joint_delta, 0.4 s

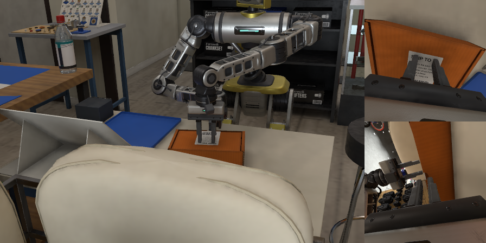R joints 16 34 -71 119 123 66 -4, 423 -69 79, 99 14 -11, -10 -1 -99, 13. L joints 85 -16 -96 24 -88 83 -130, 563 -49 92, 1 0 -100, 17 -99 0, 32. Torso joints 325. Base. Camera 1684 283 640, -87 -32 -38, -33 94 -4

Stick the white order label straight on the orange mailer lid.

R501500501499502499501500 L486479497455497491476500 B500500500
